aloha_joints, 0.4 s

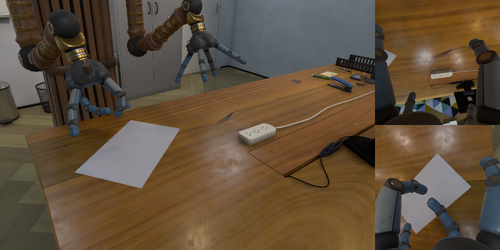R joints 2 -2 -8 121 5 -94 153, 601 -158 136, 41 14 -90, -73 -53 -42, 10, tips 0 -47 169, 129 0 168, 0 -17 150, -129 0 168. L joints 4 -5 6 132 1 -102 -63, 548 327 178, 41 7 -91, -56 81 -19, 195, tips 0 110 179, 146 0 157, 0 -110 179, -146 0 157. Torso joints 447. Camera 1273 -401 489, -67 57 -48, 63 78 4
[0.068, -0.092, 0.111, 2.298, 0.014, -1.781, -1.098, 1.00, 0.000, 0.110, 0.179, 0.146, 0.000, 0.157, 0.000, -0.110, 0.179, -0.146, 0.000, 0.157, 0.029, -0.039, -0.131, 2.120, 0.093, -1.638, 2.670, 0.05, 0.000, -0.047, 0.169, 0.129, 0.000, 0.168, 0.000, -0.017, 0.150, -0.129, 0.000, 0.168, 0.447]

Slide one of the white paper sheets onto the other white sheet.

[0.068, -0.091, 0.111, 2.297, 0.013, -1.781, -1.098, 1.00, 0.000, 0.109, 0.179, 0.146, 0.000, 0.158, 0.000, -0.110, 0.179, -0.146, 0.000, 0.157, 0.072, -0.103, -0.079, 2.284, 0.028, -1.747, 2.585, 0.05, 0.000, -0.046, 0.169, 0.130, 0.000, 0.168, 0.000, -0.018, 0.150, -0.130, -0.001, 0.169, 0.447]
